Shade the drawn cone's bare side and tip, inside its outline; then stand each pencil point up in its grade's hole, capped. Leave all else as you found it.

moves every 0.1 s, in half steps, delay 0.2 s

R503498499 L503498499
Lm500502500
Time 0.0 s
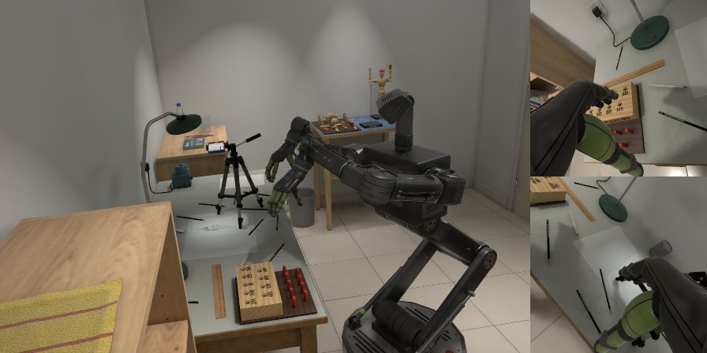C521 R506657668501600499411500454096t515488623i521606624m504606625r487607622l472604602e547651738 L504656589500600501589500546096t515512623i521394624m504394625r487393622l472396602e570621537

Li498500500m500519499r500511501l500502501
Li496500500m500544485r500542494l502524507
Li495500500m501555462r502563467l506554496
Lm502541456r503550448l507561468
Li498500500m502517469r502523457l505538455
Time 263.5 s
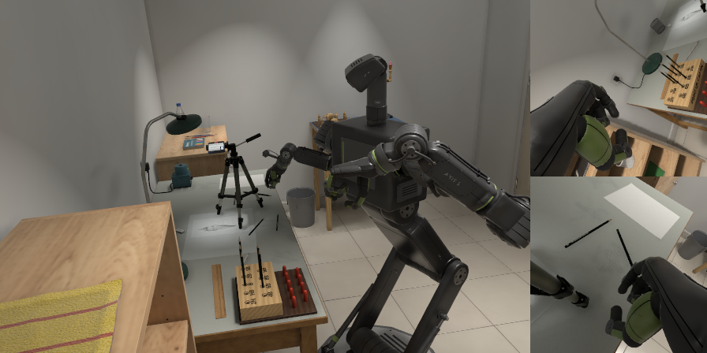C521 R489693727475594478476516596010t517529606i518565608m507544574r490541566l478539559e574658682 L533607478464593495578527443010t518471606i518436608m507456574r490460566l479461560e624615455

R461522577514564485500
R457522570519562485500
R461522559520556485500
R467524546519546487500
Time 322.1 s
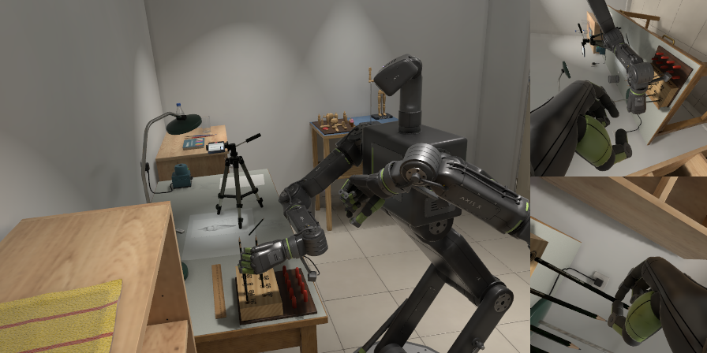C521 R470663513419524553445500416000t518537606i519552608m507545563r490543556l478542551e512648584 L536611466433574497504499400010t518471606i518436608m507456574r490460566l479461560e628609424

R501508503
R501508503
R503508504
R501508503t501511495
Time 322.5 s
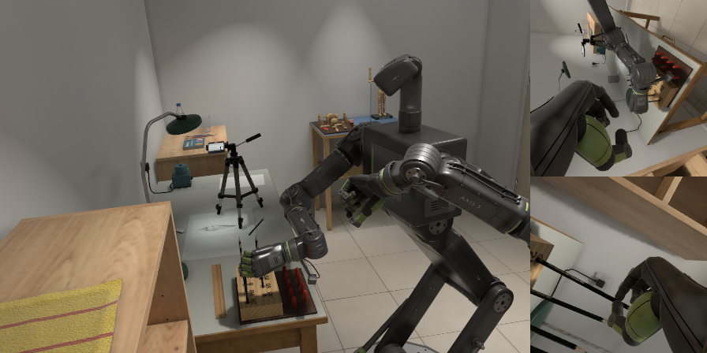C521 R470665513419524553445500416000t518537606i519552608m507545563r490543556l478542551e513649584 L536611466433574497504499400010t518471606i518436608m507456574r490460566l479461560e628609424

R501508503
R501510503
R501510503
R501508503
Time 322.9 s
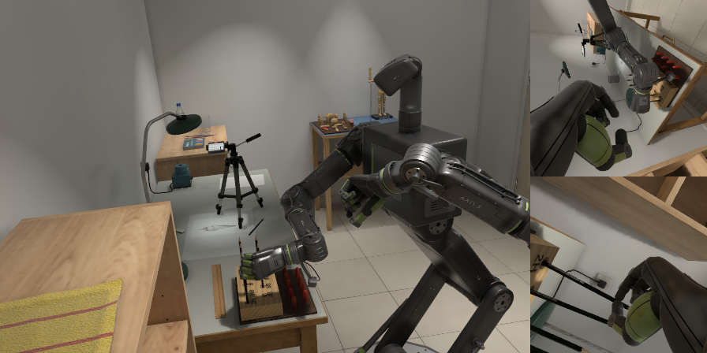C521 R470668513419524553445500416000t518537606i519552608m507545563r490543556l478542551e514650584 L536611466433574497504499400010t518471606i518436608m507456574r490460566l479461560e628609424

R502508501
R501510503
R501510503
R501508503
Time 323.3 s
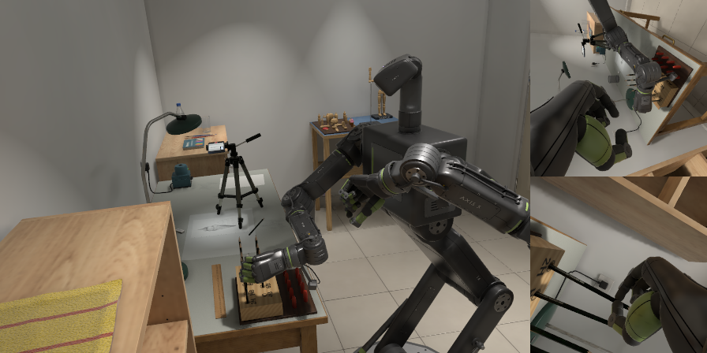C521 R470670513419524553445500416000t518537606i519552608m507545563r490543556l478542551e515651584 L536611466433574497504499400010t518471606i518436608m507456574r490460566l479461560e628609424

R501508503
hold
hold
R501498503
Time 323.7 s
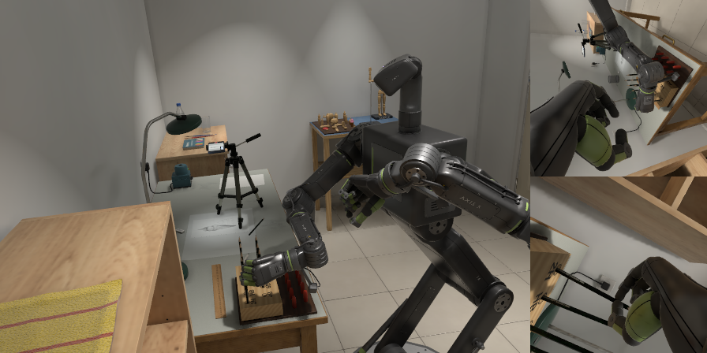C521 R470673513419524553445500416000t518537607i519552608m507545563r490543556l478542551e515652584 L536611466433574497504499400010t518471606i518436608m507456574r490460566l479461560e628609424

hold
Rt500510495i502489493
Rt500505498i501495497
Rt500499500i500501500
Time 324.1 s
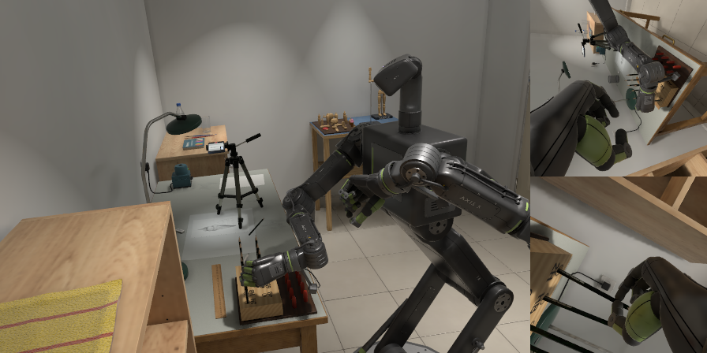C521 R470673513419524553445500416000t518537607i519552608m507545563r490543556l478542551e515652584 L536611466433574497504499400010t518471606i518436608m507456574r490460566l479461560e628609424

Rt500497500i499503500
Rt500495500i499505500
Rt500491500i499512500m500500502r500498502l500499501
Rt500495500m500499506r500498506l501497503
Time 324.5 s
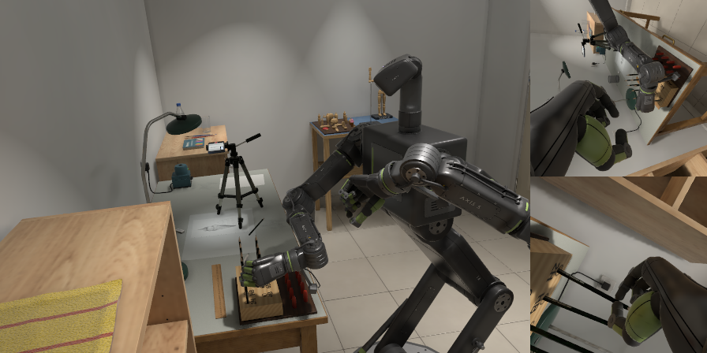C521 R470673513419524553445500416001t518534607i519555608m507545563r490543556l478542551e515652584 L536611466433574497504499400010t518471606i518436608m507456574r490460566l479461560e628609424

Rt500498500i499506500r500500505l500498504
R503498504m500500506r500499503l501498506
R521488503498500504500m500500506r500500502
R547474503494498508500r500500502l501500504e501500498
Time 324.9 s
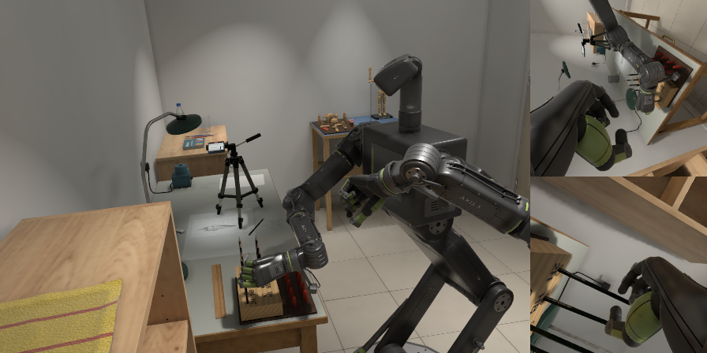C521 R470673513419524553445500416010t518529607i517564608m507544569r490541561l478540555e515652584 L536611466433574497504499400010t518471606i518436608m507456574r490460566l479461560e628609424

R563458526489498514500r500500502l500500502e494502517
R562444561482500520500r500500502l500500502e493510548
R551444589475502524500r500500502e508536575
R536446604474504523500r500500502e532556591
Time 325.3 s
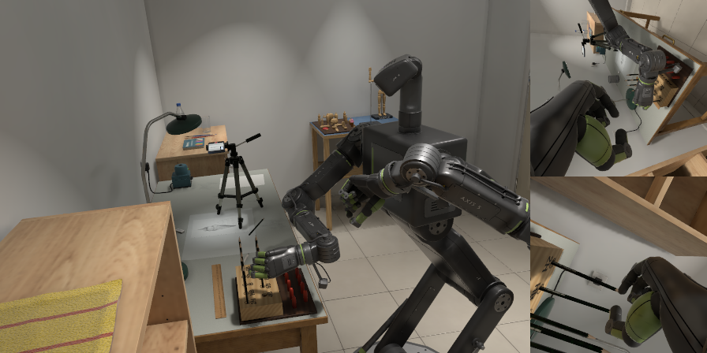C521 R482665519416520550447487416010t518529607i517564608m507544574r490541564l479539559e515653590 L536611466433574497504499400010t518471606i518436608m507456574r490460566l479461560e628609424

R520454612471510519500e550564595
R503460614468516516500r500499501e561562589
R483472614466524506500e572558572
R464484611462532495500e577554548
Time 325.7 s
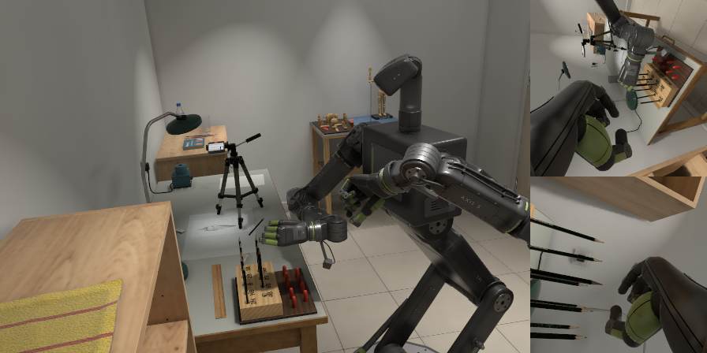C521 R486655542417521551445461426010t518529607i517564608m507544574r490541566l479539560e524665610 L536611466433574497504499400010t518471606i518436608m507456574r490460566l479461560e628609424

R448498608460538487500e559536530
R439512604459538478500e534518516
R439522604455536474500e532516511
R448532608451532472500e529514518
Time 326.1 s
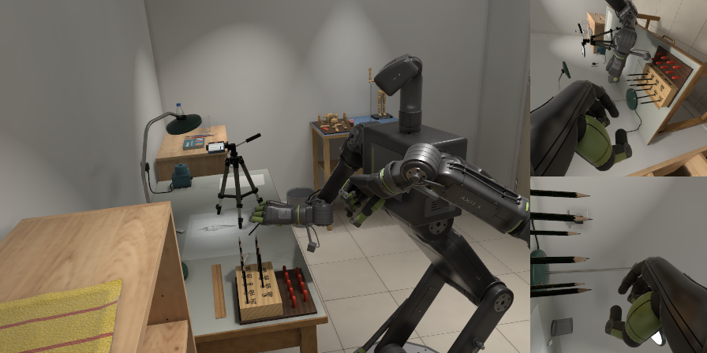C521 R476655566435546561424451457010t518529607i517564608m507544574r490540566l479539560e536673618 L536611466433574497504499400010t518471606i518436608m507456574r490460566l479461560e628609424

R465534614450526478500
R485530619448520488500
R505528622448514497500
R522526621450508503500
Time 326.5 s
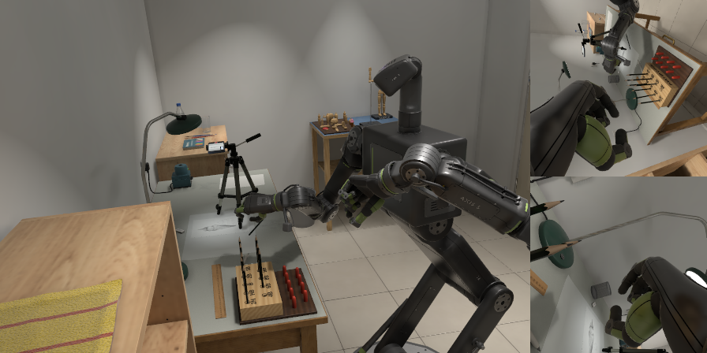C521 R469664590457576549411455491010t518529607i517564608m507544574r490540566l479539560e545676627 L536611466433574497504499400010t518471606i518436608m507456574r490460566l479461560e628609424

R531526619454506507500
R535526617458504509500
R534528614461504508500
R533532616462504504500
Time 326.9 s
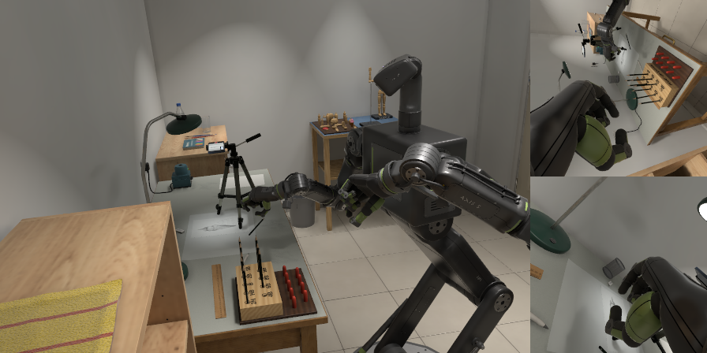C521 R474670612456586525413452511010t518529607i517564608m507544574r490540566l479539560e562674644 L536611466433574497504499400010t518471606i518436608m507456574r490460566l479461560e628609424

R527536615467506500500
R520542616471506495500e584444543
R510548613475506488500e548438548
R500552611478506481500e513436551
